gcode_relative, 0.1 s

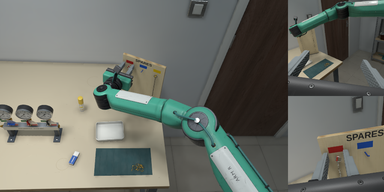R 810 -659 315, 21 -97 -9, -98 -21 1, 30. L 560 24 351, -18 -98 -7, -95 19 -24, 110. Camera 371 -8 1034, 31 -58 -75, -83 -55 9

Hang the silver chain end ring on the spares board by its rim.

T1 G91 G1 X0.3 Y2.7 Z-0.6 A-0.3 B-0.2 C0.0 S70.4
